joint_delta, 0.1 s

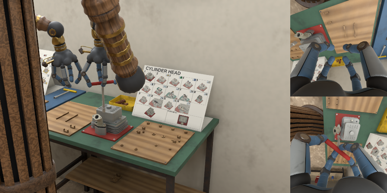R joints -10 26 -56 102 24 -115 94, 416 206 278, 1 1 -100, 94 -34 0, 103, tips 0 -61 178, 14 0 178, 0 62 178, -13 0 178. L joints 100 80 -135 131 41 -58 10, 371 442 232, 19 -1 -98, -76 63 -15, 46, tips 0 33 179, 33 0 179, 0 -33 179, -33 0 179. Torso joints 662. Base. Camera -441 -1088 807, 61 70 -36, 75 -66 0

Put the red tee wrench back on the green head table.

R559515481539541508427485t501530491i467500476m499458486r531500477 L488488503526448504491501t500500500i500500500m500500500r500500500 B500500500
